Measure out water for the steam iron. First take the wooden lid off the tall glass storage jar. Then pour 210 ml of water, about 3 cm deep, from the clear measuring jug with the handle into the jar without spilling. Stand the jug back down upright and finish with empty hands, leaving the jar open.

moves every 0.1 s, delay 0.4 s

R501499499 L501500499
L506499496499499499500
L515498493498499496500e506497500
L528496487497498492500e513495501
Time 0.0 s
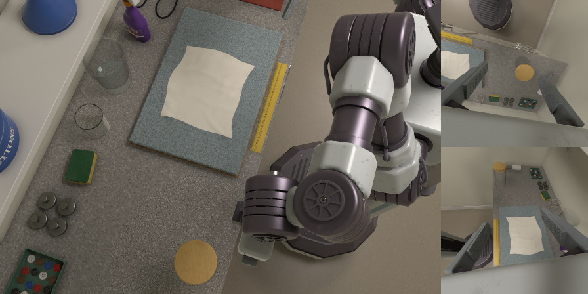C571 R522684396460560430409469526104e588674482 L515682275500600500469500405104e551615326

L540494482495496488500e509498504
L550491481494495485500
L555488483494495482500
L555483489494494482500e476517518
L557480495495493481500e464525518
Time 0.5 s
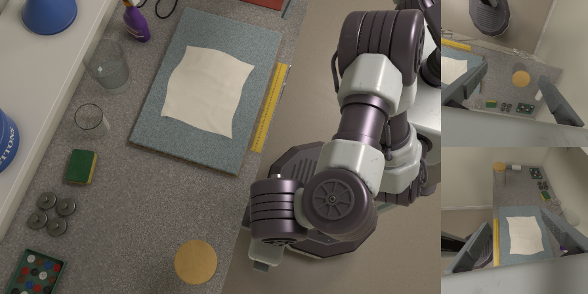C571 R522684396460560430409469526104e588674482 L528680269513599495473499404104e555614326

L556476503495492481500e460530518
L555474510496492480500
L550474517497491481500
L544475522499490482500
L536478525500488482500
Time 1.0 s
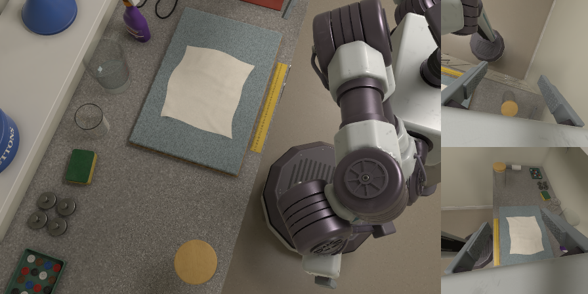C571 R521684396460560430408469526104e588674482 L553672266540591490483497402104e542623335

L527483525500487483500e432568463
L518487522500485485500e440570445
L514491520500484486500e450566423
L511493518500483488500e466560408
L510495516500482489500e482553402
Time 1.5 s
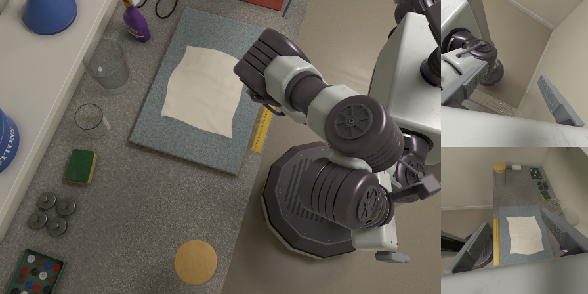C571 R522684397460560430409469526104e588674482 L574659279568573500503497400104e514649330

L508495516499481490500e499544400
L506497517499481491500e516536399
L503497518498481492500
L501497519497481492500
L499498521497481492500
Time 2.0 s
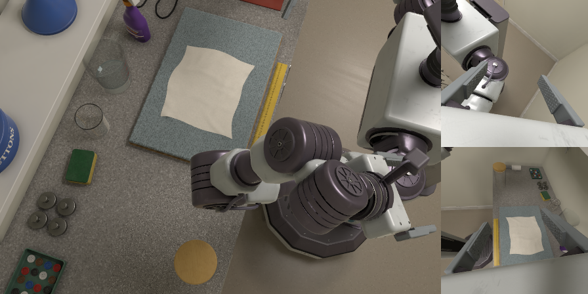C571 R522684396460560430409469526104e588674482 L578657288577560521532492406104e500676284

L496500521497481492500
L492501521498481492500
L488502521498481492500
L483505521499480493500
L480507519499480494500
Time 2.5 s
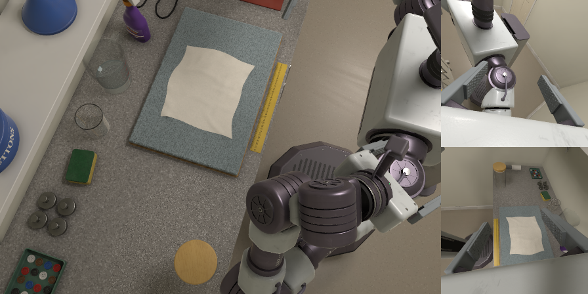C571 R521684396460560430408469526104e588674482 L577656297575552541556482419104e521683240

L477509516500479495500
L475511513500479496500
L472513511500479497500
L470515508499479498500
L468517505498479499500
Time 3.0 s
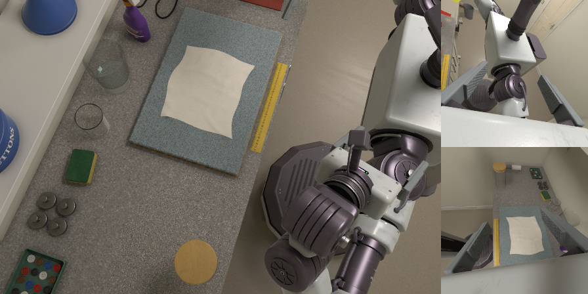C571 R521684396460560430408469526104e588674482 L568659307564546562576472442104e547686221

L467519501497478501500
L466522497497479502500
L466523493496479502500
L465525489495480503500
L464526486494480503500
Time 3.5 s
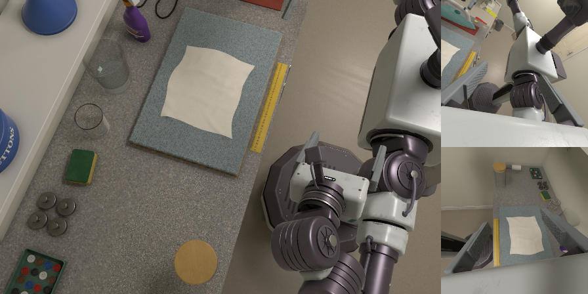C571 R521684396460560430408469526104e588674482 L552668311540545580591468473104e558688216

L465528482493480504500
L465529479492480504500
L466530475491481504500
L466530472490482503500e513495497
L466531470490482503500e523490496
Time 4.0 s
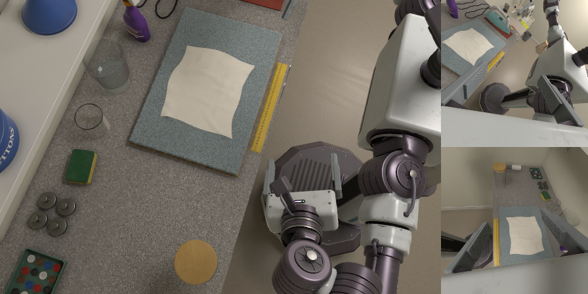C571 R521684396460560430408469526104e588674482 L533681304510552585595470508104e564690215

L466533468489482503500e528485496
L466534465489482503500e529481498
L466533463489482503500e527476501
L466534463489482503500e519480502
L465535463488482503500e506488502
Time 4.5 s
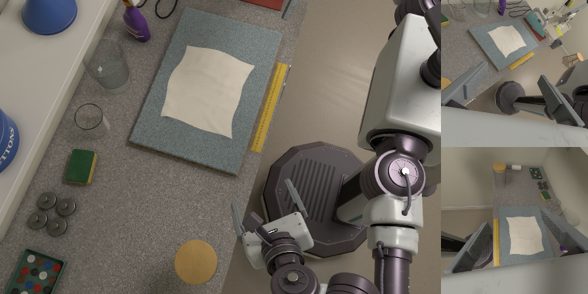C571 R521684396460560430408469526104e588674482 L515697290481565574589479541104e574686213

L466534464489483502500
L467532466490484502500
L473527472492486502500
L481519480494489502500
L490511488
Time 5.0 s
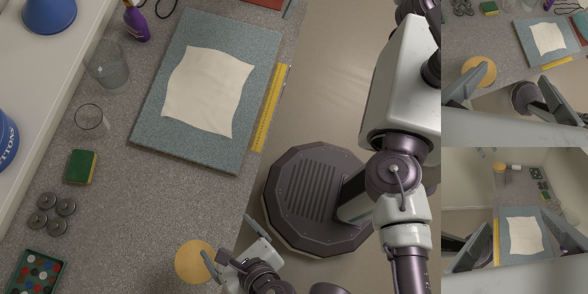C571 R521684396460560430409469526104e588674482 L498715271460576552573492568104e581679213

L497504495498497501500
hold
hold
L501499501500500500500
hold
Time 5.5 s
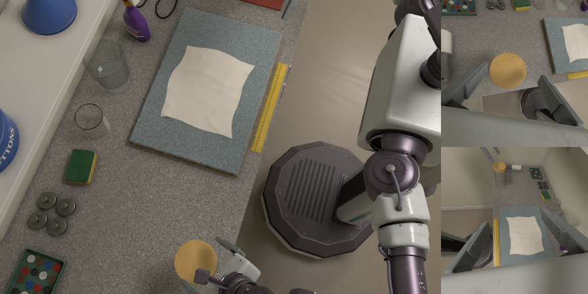C571 R521684396460560430408469526104e588674482 L489724262452579538562500578104e579679213

L500500501
L497504501
L493509502
L490515503
L490518503
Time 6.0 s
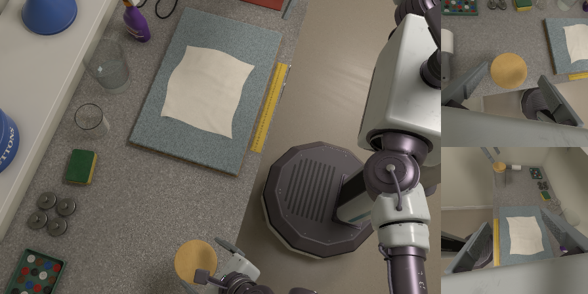C571 R521684396460560430408469526104e588674482 L488724262452579538562500579104e579679213

L493517502
L497514501
L500512501
L502511501
L502511500
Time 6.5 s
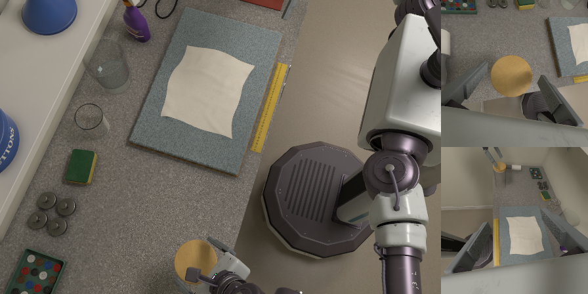C571 R521684396460560430408469526104e588674482 L483732263452579538562500579104e575681214

L502510500
L502506501
hold
hold
L501498500500500500460
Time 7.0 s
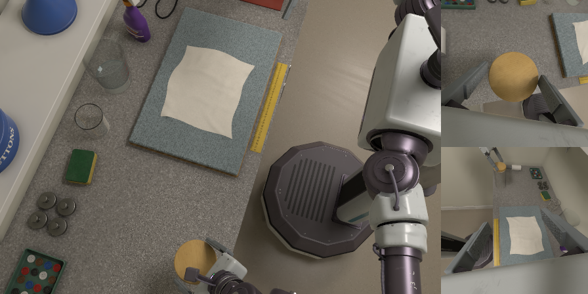C571 R521684396460560430408469526104e588674482 L483739263452579538562500579104e575681214

L501499500500500500460
L501499501500500500460
L501499501500500500460
L501499501500500500490
L501499500500500500490
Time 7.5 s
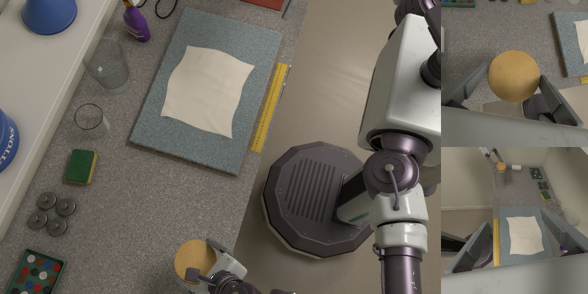C571 R521684396460560430408469526104e588674482 L483739263452579538562500579099e575681214

L501499500500500500490
L501496500
L502492501
L502488501
L501486501
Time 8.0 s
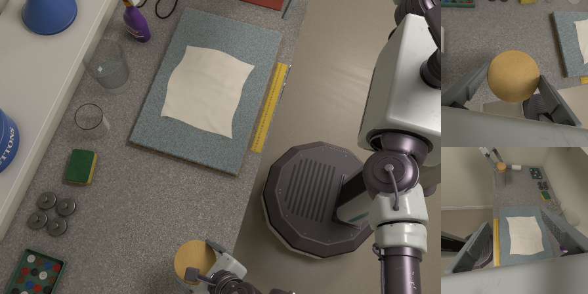C571 R521684396460560430408469526104e588674482 L483739263452579538562500579097e575681214

L501485500
L501485501
L502490501
hold
hold
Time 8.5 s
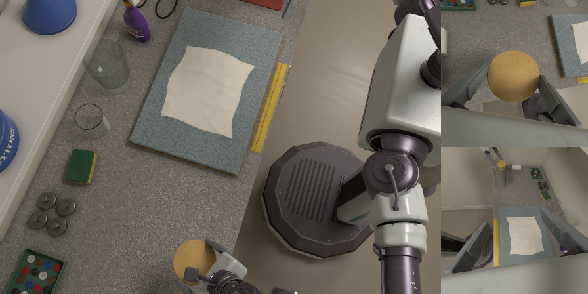C571 R521684396460560430408469526104e588674482 L483733263452579538562500579097e575680214

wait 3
L502498501
hold
hold
L501499502
L498499508500499501500
L493498516500497501500
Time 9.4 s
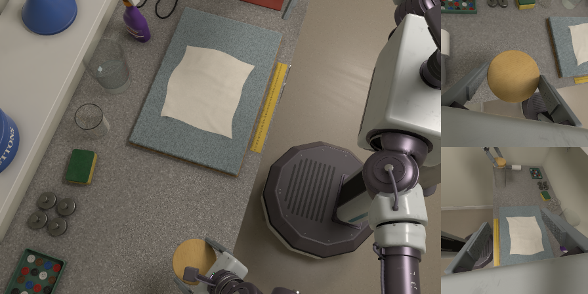C571 R521684396460560430408469526104e588674482 L483731263452579538562500579097e574680214

L485497528500495500500
L479497537500494500500
L475498545500493500500
R501500501 L474497546500492500500
Re499501500 L477497542500492500500e437523529
Re499501500 L482498535500494500500e453505526
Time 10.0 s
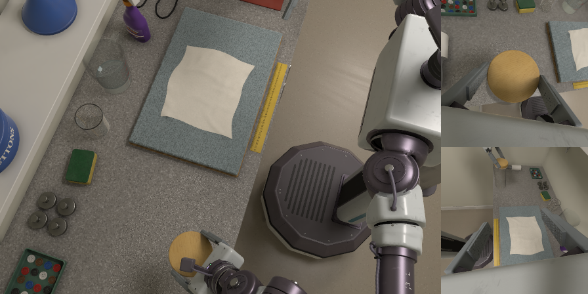C571 R522684396460560430409469526104e588674482 L479730271450579536558500582097e562685216

Re499500500 L484498531499495501500e465493523
L483504535499494501500e463493527
Re499499499 L479512541500493501500e460494533
L478524542500493500500e464495533
L480535536500493500500e471499529
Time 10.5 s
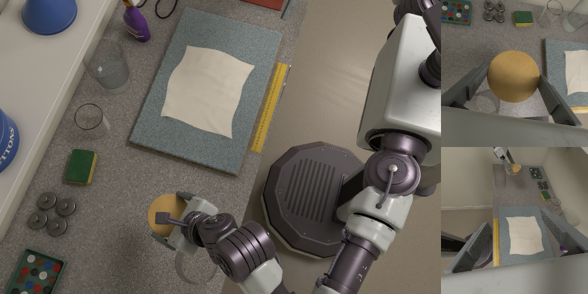C571 R521684396460560430408469526104e588674482 L466730292446579529547499588097e535692228

L486544526500495500500e480507521
L492550516501497501500e490519512
L498554507501499501500e498526505
L501555502e502531500
L502551500
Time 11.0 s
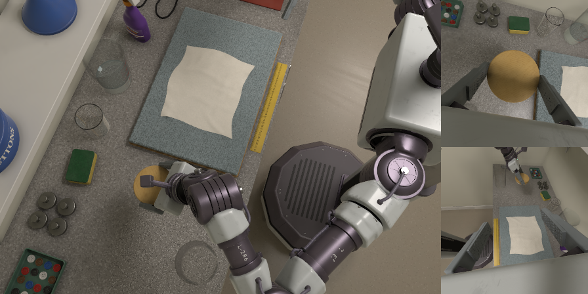C571 R521684396460560430408469526104e588673482 L455742311443579522536500593097e518691243

L502546499
L501532499
L502522499500500500514
L502511499
L502504500
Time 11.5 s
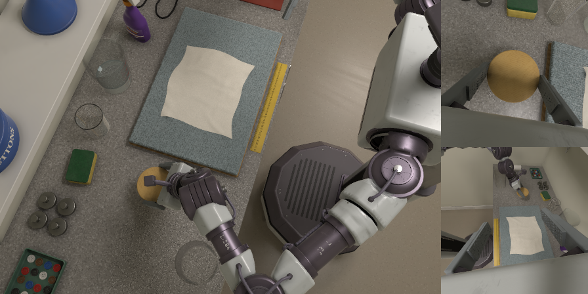C571 R522684396460560430409469526104e588674482 L453769314442579521535500594097e518704243

hold
hold
hold
L501491500
L501482500
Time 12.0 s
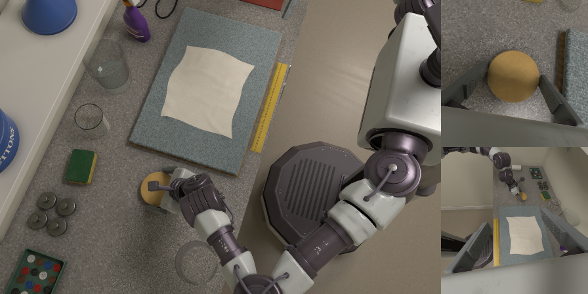C571 R521684396460560430408469526104e588674482 L454777314442579521535500594104e519707243

L501469500
L502461503500500500460
L504457513500501500460
L506460526500502501460
L506471540500505502460
L505482551501509503460e478493531
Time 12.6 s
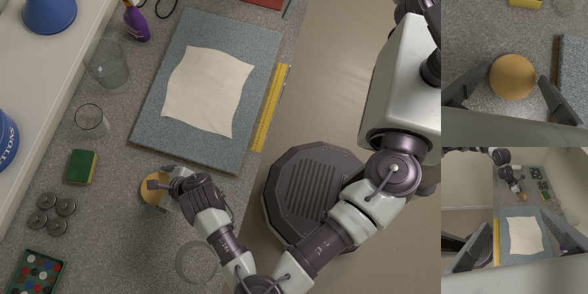C571 R521684396460560430408469526104e588674482 L453769314442579521535500594104e518703243

L504488556502510504460
L502489556503509506462
L500489556504507509500
L499490555504505510500
L498490555505502511500
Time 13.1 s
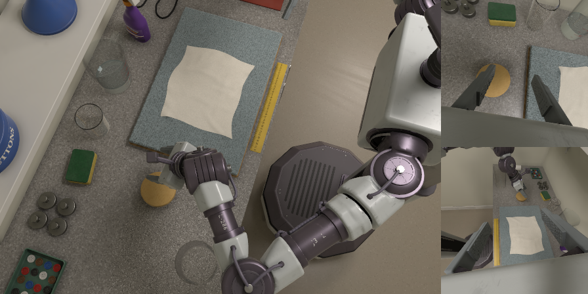C571 R521684396460560430409469526104e588674482 L455754332442577528543500590064e509698256

L496491555506500511500
L495492555507498511500
L494492553507497511500
L494492553506497510500
L493492553506497509500e496507544
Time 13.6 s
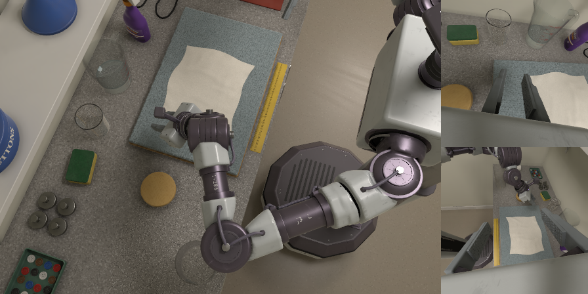C571 R522684396460560430409469526104e588674482 L454749361433564538551502586030e500702276

L493494552505497508500
L492494551504498507500
L491495551503500505500
L488495549503501503500
L483505540502501502500
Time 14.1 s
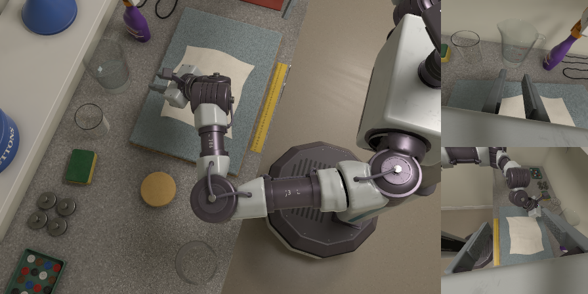C571 R522684396460560430409469526104e588673482 L450745393421547540546501589030e497706299

L479514528
L480516516501501501500
L486513507
L493507500
hold
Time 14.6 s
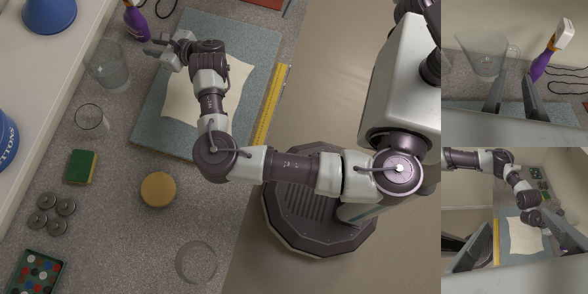C571 R522684397460560430409469526104e588674482 L442748416419542541546500589030e499705320

L501499498
hold
hold
hold
L500500497
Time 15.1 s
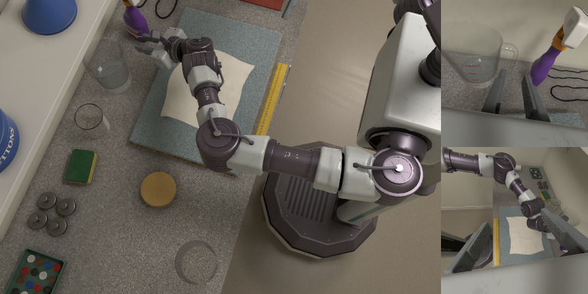C571 R522684396460560430409469526104e588674482 L438751418419541543547500589030e500706322

L500500496
hold
hold
hold
L494502502
L485506506500499500500
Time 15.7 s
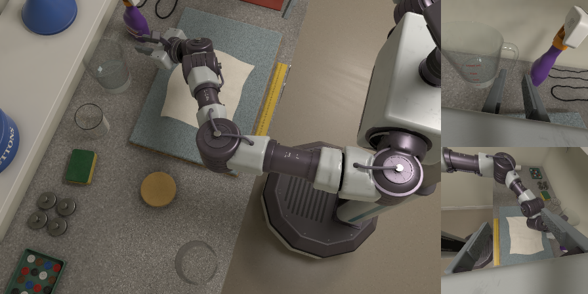C571 R522684396460560430409469526104e588674482 L438752418419541543547500589030e500706322

L476511511
L471513513500499500500
L473513513
L477511511
L482508508
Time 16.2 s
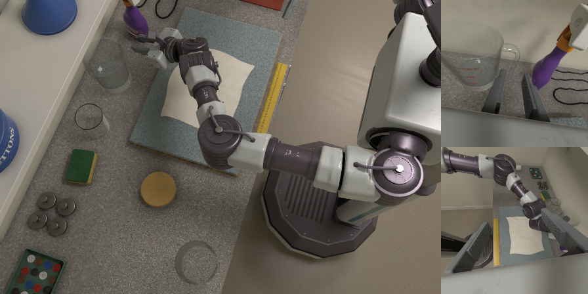C571 R522684396460560430409469526104e588674482 L432754421419541542546500589030e501707327

L486506505
L493503502
hold
hold
L501499497500500500470
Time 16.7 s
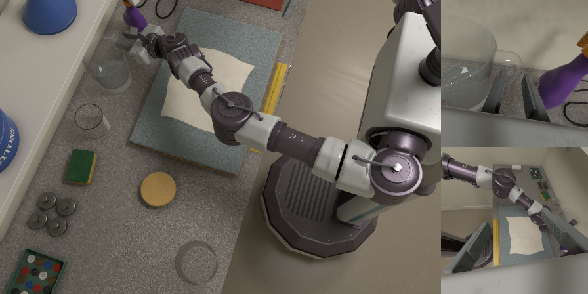C571 R522684396460560430409469526104e588674482 L420760427419541541545500589030e509712342

hold
hold
hold
hold
hold
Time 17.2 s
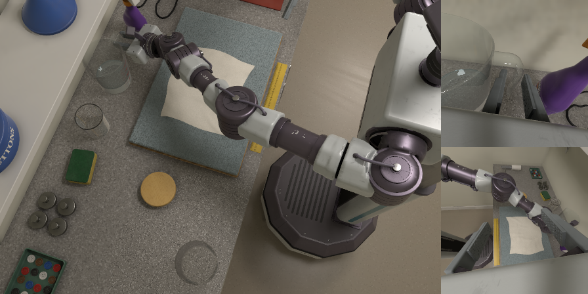C571 R522684396460560430409469526104e588674482 L419761427419541541545500589018e510712345

hold
hold
L502498499
L502496499
L502492499
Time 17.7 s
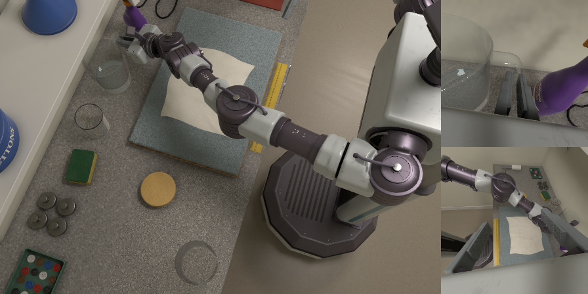C571 R522684396460560430409469526104e588674482 L419761427418541541545501589010e510712345

L502487498
L501483498
L501482497
L503483498
L503488497498500502500
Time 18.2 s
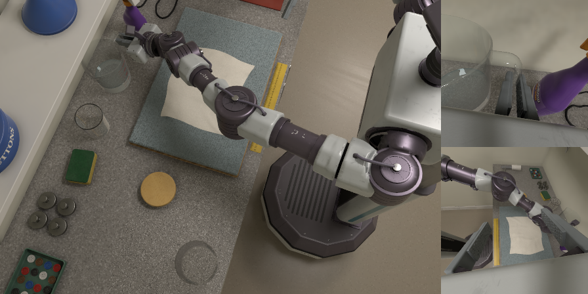C571 R521684397460560430408469526104e588674482 L419758427419541542545499589009e509711343

hold
hold
hold
hold
hold
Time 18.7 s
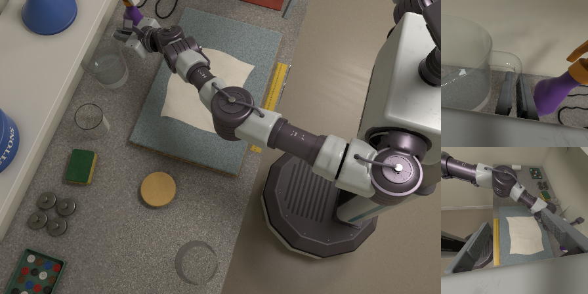C571 R522684396460560430409469526104e588674482 L419753427419541541545500589009e507707342

L503497497
hold
hold
L502497497
hold
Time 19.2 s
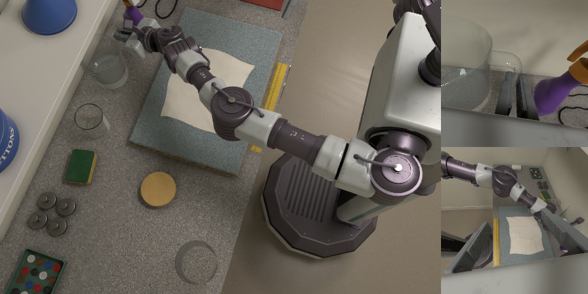C571 R521684396460560430408469526104e588674482 L419753427419541541545500589009e507707341

L503496497
L507493496
L511488495
L517481493
L522476491
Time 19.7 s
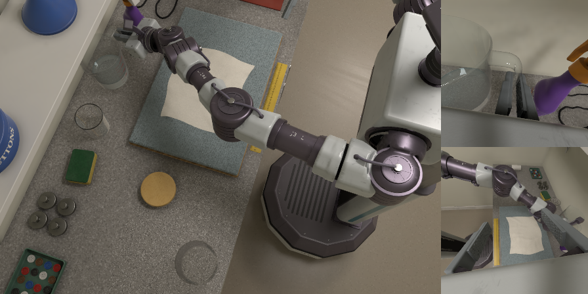C571 R521684396460560430408469526104e588674482 L419753427419541541545500589009e507707341

L528471487499502501500
L532468483499504501500
L533469477499507501500
L531472471499510500500
L529476465499512500500
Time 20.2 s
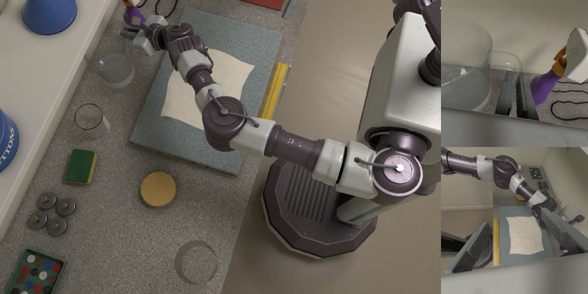C571 R521684396460559430408469526104e588674482 L428744424419541542546500589009e502701330

L527479461499514501500
L527482460499515501500e499486440
L527483458499516501500
L528484459499516500500
L529487458499516500500
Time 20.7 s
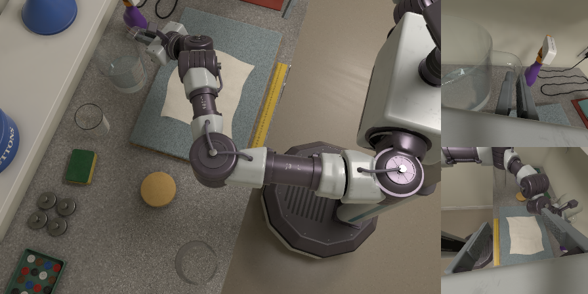C571 R521684396460559430408469526104e588674482 L444731409427541555560500580009e496694304

L530488459499517500500
L531490458499518501500
L533491459500518501500
L534493460500518500500
L536494460500518499500
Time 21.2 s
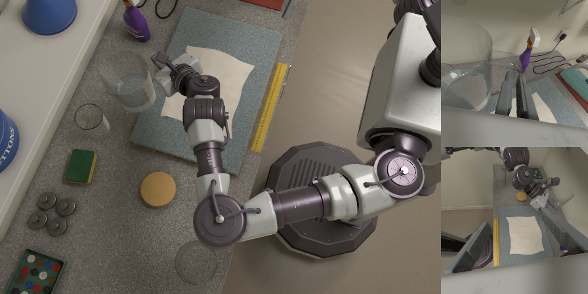C571 R521684396460560430408469526104e588674482 L458724388446542573580499560009e501690272

L537496460500517499500e530502456
L537498460501517500500e532501460
L537498460501516500500e533500465
L537499460501515499500e533502469
L537500460500514498500e532501471
